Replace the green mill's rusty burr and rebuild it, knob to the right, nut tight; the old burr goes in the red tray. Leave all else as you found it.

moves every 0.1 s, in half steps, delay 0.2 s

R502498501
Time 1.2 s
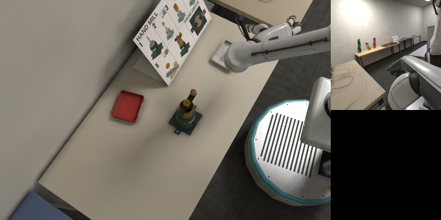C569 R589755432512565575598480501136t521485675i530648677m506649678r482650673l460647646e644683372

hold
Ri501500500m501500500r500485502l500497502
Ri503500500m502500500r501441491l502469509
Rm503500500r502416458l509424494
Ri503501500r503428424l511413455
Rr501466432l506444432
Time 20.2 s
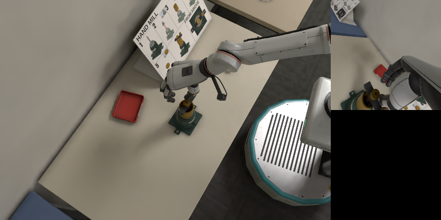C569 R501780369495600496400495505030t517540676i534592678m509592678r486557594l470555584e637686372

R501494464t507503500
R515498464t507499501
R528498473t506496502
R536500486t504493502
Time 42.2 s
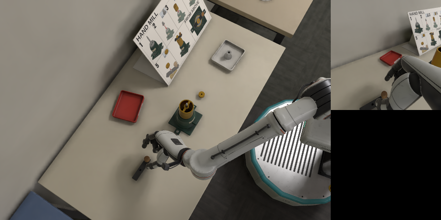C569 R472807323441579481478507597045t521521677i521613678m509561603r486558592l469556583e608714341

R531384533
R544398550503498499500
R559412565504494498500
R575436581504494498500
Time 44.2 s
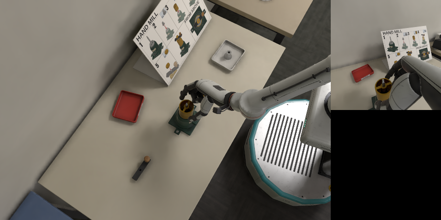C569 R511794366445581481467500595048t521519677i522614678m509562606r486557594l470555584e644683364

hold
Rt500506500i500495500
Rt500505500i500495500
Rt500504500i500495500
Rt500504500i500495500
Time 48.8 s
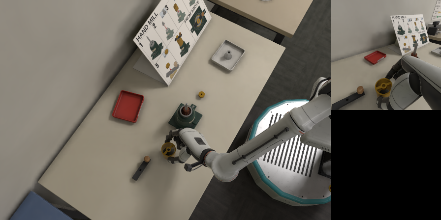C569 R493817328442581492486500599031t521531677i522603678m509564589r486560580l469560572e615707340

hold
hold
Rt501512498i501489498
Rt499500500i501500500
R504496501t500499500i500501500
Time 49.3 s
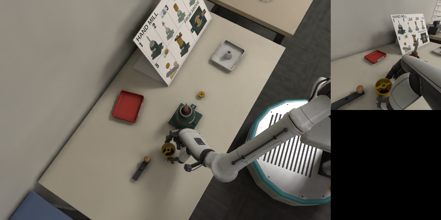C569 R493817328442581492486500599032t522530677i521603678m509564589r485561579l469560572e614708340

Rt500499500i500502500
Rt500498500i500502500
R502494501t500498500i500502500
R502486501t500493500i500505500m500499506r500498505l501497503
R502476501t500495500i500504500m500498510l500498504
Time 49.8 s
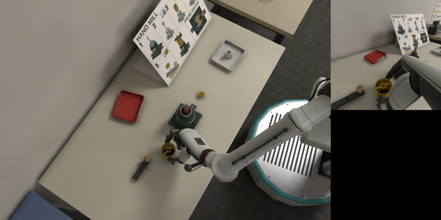C569 R493817328442581492486500599037t522527677i521607678m509564589r485561579l469560572e615707340

R503468502m500497511r500498510l501497508
R503468502m499500508r500499507l501499505
R502478501m499500506r500500505
R502490501r500500503l501500502
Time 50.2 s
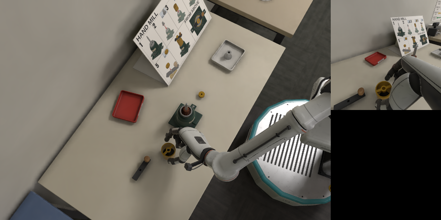C569 R493811328442581492486500599042t522523677i521610678m509561602r485558589l469556580e617705341

Rm500500503r500500503l500500502
Rl500500502
R503494499t500504500i500498500r500499503l501499503
R503482499t500510500i500492500l501499503
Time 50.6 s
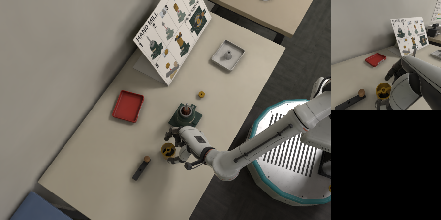C569 R493810328442581492486500599042t522523677i521610678m509562605r486558592l469556582e617705341

R503462502t500513500i500489500
R502436504t500512500i500489500
R504412505t500504500i500496500
R510398514500498500500t499503500i499496500
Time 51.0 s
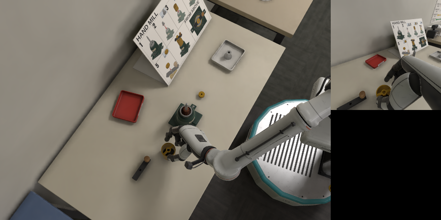C569 R493800329442581492486500599023t522536677i522599678m509562605r486557594l470555585e619702343

R515394527500496500500i500499500
R525402549499494502500t500508498i500492498m500500498r500500497l501501498
R534416570501490503500t500501500i500497500m500501500r500500499l501500500
R545444594501486503500t501507498i501493499m500500499r500500498l500500499
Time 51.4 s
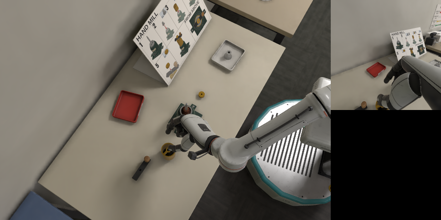C569 R496781334442581490483500599020t521538677i522597678m509561605r486557594l470555584e630692350

R551474606499484502500t500497501i500502501m500500502r500500501l500500501
R555494614498484503500t500502500i500498500m500500501
R555506611499486504500t500496501i499502501
R539542578501490503500
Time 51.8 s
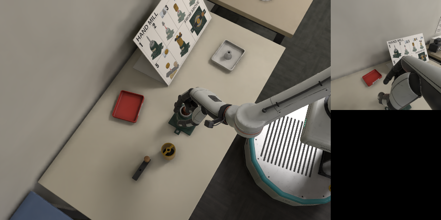C569 R506774355442580482472501596016t522540676i522595678m509561605r486557593l470556584e647682363

R518578537t500497500
R506586512
R503572502
R503550499
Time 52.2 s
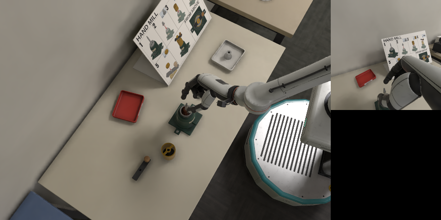C569 R511789366442579479467500594019t522538676i522596678m509562605r486557594l470556584e648682366

R503542499500500500500
R502532501
R502528501
R502514501
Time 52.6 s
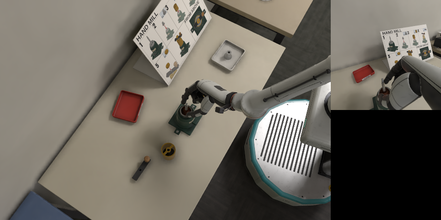C569 R512797366442579479467500594019t522538676i522596678m509562605r486557594l470556584e642684364

R502502501
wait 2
Rt500505500i500494500
hold
Ri500494499
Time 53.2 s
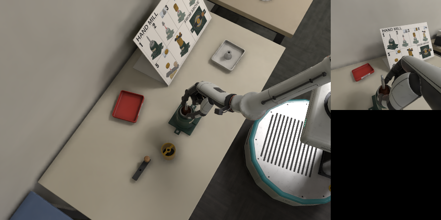C569 R511799366442579480467500594019t522538676i522595678m509562605r486557594l470556584e641684364

Rt500504500i500494499
Ri500495500
Rt500503500
Rt499500500i500501500
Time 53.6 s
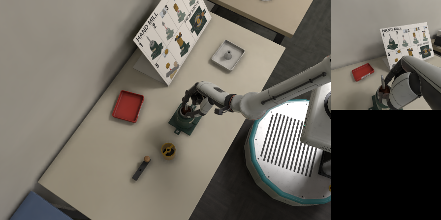C569 R511799366442579480467500594010t522544676i522588678m509562605r486557594l470556584e641684364

Rt500505499i501496498m500500498r500500499l501500499
Rt501511497i502490496m500499495r500500496l501500496
Rt501514496i502487496m500499495
Rm500500495r500500496l501501496
Rt501515496m500500495r500500496l501501496
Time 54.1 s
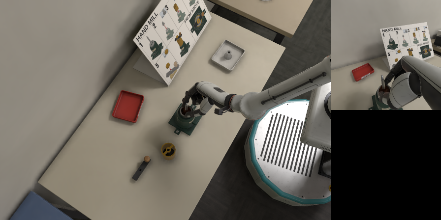C569 R511799366442579479467500594007t522545676i523585677m509561601r486557590l470556581e641684364

Rr500501496
Rm500500496r500501496l500501497
Rm500500496r500501496l500501497
R503490502
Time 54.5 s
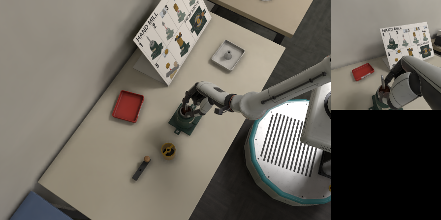C569 R511799366442579479467501594007t522545677i523585677m509561597r486557586l470557577e641684364

R503474502m500500496r500501496l500501497
R502456501i501487496m500501496l500501497
R503450499
R503448499m500502498r499502498l500501499
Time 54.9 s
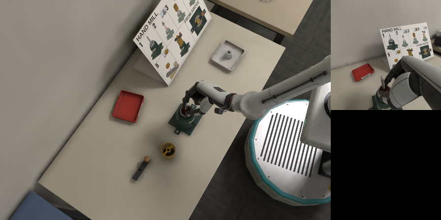C569 R512796366442579479467500594005t522547676i523585677m509562592r486558582l470558574e644683365

R502446501
R503446502
R503446502
R503448502
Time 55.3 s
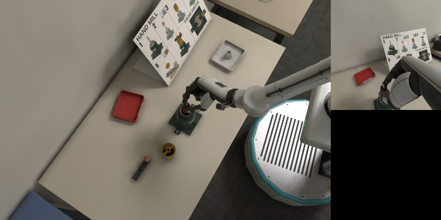C569 R511785366442579480467500594006t522547676i522585677m509564589r486560580l469560572e650681366

R502448501
R488450506500502500500
R463454511500506500500
R430470517500510500500
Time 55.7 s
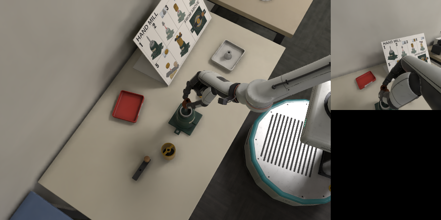C569 R511774366442579480467500594006t522547676i522585677m509564589r486560580l469560572e654680367

R399486523502516501500
R380494526502520501500
R376498529500520500500
R380502529501520503500
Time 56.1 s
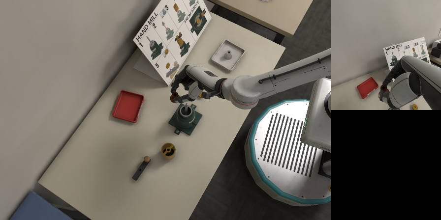C569 R494769370441579485476500597006t522547676i522585677m509564589r485560580l469560572e636687364

R390512526501518506500
R401524524501516506500
R411542524501514503500
R420560520501514503500
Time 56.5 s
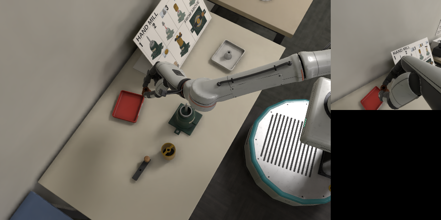C569 R465773376440580494491501600006t522547676i522585677m509564589r485560580l469560572e612703362

R437582515501510506500
R454600510501508506500
R473604508
R487598505
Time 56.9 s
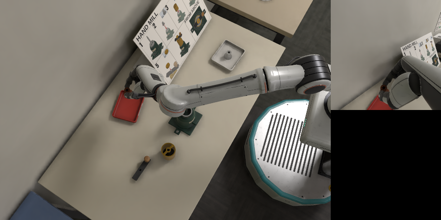C569 R452788380440580498498501600006t522547676i522585677m509564589r485560580l469560572e596724360

R498572503
R502546501
R503520499
hold
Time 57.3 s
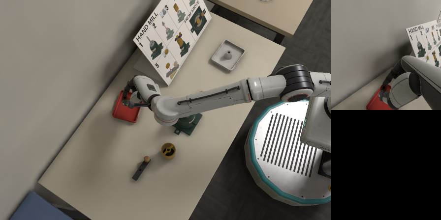C569 R449806381439579500500500600006t522547676i522585677m509564589r485560580l469560572e592732360

hold
hold
R504510501
R504526501
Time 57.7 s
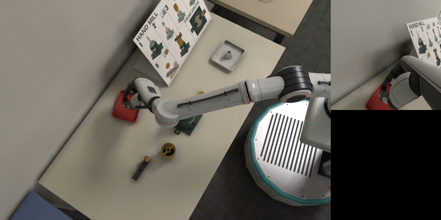C569 R449808380439579500500500600006t522547676i522585677m509564589r485560580l469560572e592733360

R502540501
R502538501
R502532501
R503522499
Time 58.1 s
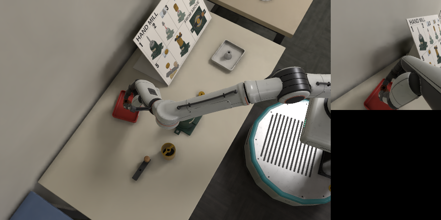C569 R449815380439579500500500600006t522547676i522585677m509564589r485560580l469560572e590736360

R504516501
R504512501
R502504501
R502498501
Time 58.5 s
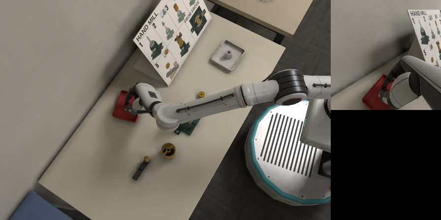C569 R449821380439579500500500600006t522547676i522585677m509564589r485560580l469560572e590738360

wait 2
Rt500507498i501494498
Rt501500500i500499500
R502494501t500499500i500501500
Rt500498500i500502500
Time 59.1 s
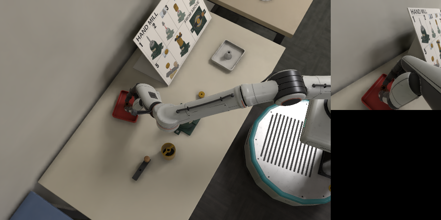C569 R449821380439579500500500600007t522546676i522586678m509564589r485560580l469560572e589738360

Rt500498500i500502500
Rt500498500i499503500
hold
Rt500498500i499502500m500497505r500500504l501497504
R504496501t500497500i500503500m500499505r500498505l500498504
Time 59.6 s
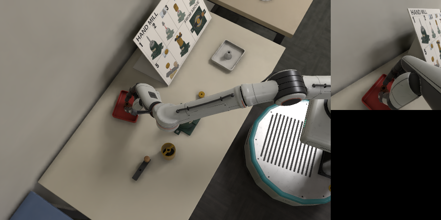C569 R449821380439579500500500600011t521544676i522588678m509564589r485560580l469560572e589738360

R504480501t500494500i500506500m500499511r500500508l501497508
R508462503m499500509r500499506l501499504
R528442512500494500500i500504500m499500505r500500505l501500502
R548430521500490500500m500500503r500500503l500500502
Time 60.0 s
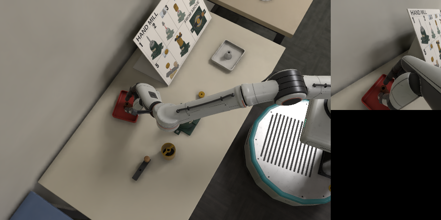C569 R449818380438579500500500600017t521539676i522594678m509562597r486559587l469556579e590736360

R566418528500486500500m500500503r500500503
R573418531499484497500m500500503r500500503l500500502
R578416535499482497500m500500503r500499502l501500502
R583414535501480496500r500499502l501500502
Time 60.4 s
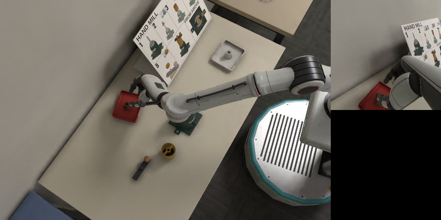C569 R462801385438578494490500599020t521537676i522597678m509561603r486559592l469556582e604712365

R590414542501476496500
R594418548501474496500r500499501l501499502
R598426555501472496500
R597436557501470496500
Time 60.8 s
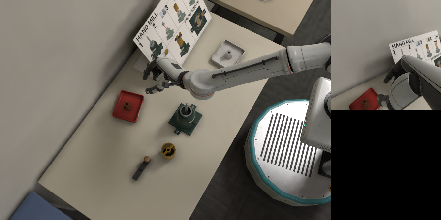C569 R480783393441579484473499596021t521537676i522597678m509561605r486558594l470556584e625692371

R586446552501474496500
R566458541501478496500
R551468532502482497500
R544472528501486498500
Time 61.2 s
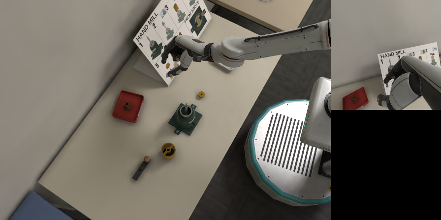C569 R497772402446580475457499590021t521537676i522597678m509561605r486557594l470555585e645683375

R545474526499486497500
R547476527499486497500
R547478530501488498500
R549478531501488498500
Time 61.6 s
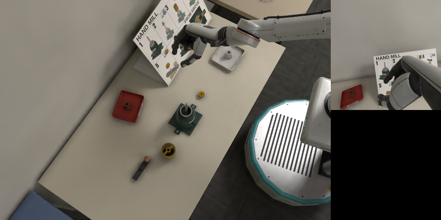C569 R507767408451581469447500585021t521537676i522597678m509561605r486557594l470555585e654680376

R553484532501486496500
R569502540499488497500
R586522552501492498500
R589548554501500498500
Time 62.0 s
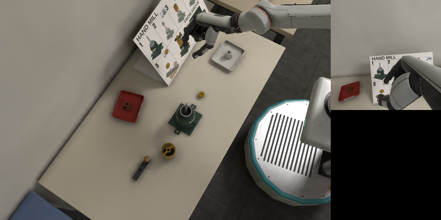C569 R520764416455582465438500579021t521537676i522597678m509561605r486557594l470555585e662679375

R583568552501506498500
R578578549498508499500
R576578548498508499500
R576578548501508498500
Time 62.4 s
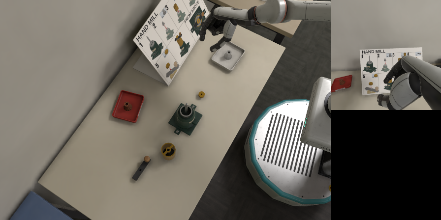C569 R538776427454582466440500580021t521537676i522597678m509561605r486557594l470555585e667679374

R575576547501508498500
R577578546501510498500
R576578548501510498500
R571574544501508498500
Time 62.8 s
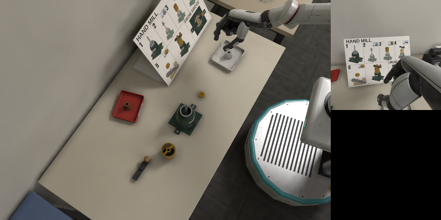C569 R552790436452582468445500583021t521537676i522597678m509561605r486557594l470555585e666679376

R565568540501508498500
R547554527
R524542514
R508524503501502498500
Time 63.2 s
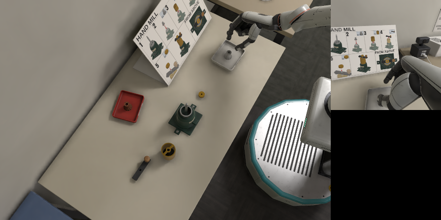C569 R567806446450582471450500587021t521537676i522597678m509561605r486557594l470555585e662680384

R503510499
hold
hold
hold
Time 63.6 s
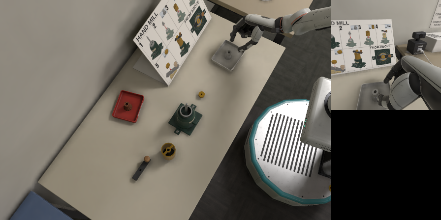C569 R569810447450582472451500587021t521537676i522597678m509561605r486557594l470555585e661680386

hold
hold
R498500496
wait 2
R502498501
